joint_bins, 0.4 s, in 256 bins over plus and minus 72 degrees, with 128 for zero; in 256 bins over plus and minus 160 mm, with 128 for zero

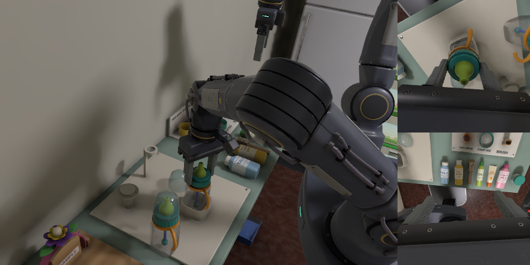R joints -6 2 7 95 -20 88 15, 376 -238 361, 0 0 -100, 0 -100 0, 110. L joints 10 46 41 103 -54 64 -160, 443 82 125, 0 0 -100, 63 78 0, 57. Torso joints 536. Camera 315 700 676, 19 -81 -56, -96 -28 9

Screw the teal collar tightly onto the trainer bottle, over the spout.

128 128 128 128 128 128 128 255 128 128 128 128 128 128 128 161 128
